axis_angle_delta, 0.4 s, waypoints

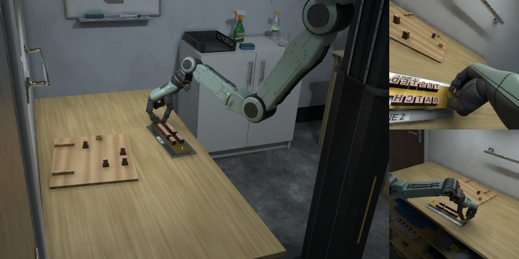R 479 -477 40, 1 0 -100, 96 -29 1, 13, tips 19 40 147, 31 76 150, 8 69 147, -13 52 67. Base. Camera 795 1110 774, -26 -86 -43, -96 26 4

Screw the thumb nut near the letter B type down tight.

position: 0.1 0.2 0.0; rotation: 0.26 0.05 -0.96 0.4; gripper: 1.6; thumb: 0.0 -0.2 0.0; index: 0.0 0.1 0.0; middle: 0.0 0.2 0.0; ring: 0.0 0.0 0.0
base: 0.0 0.0 0.0
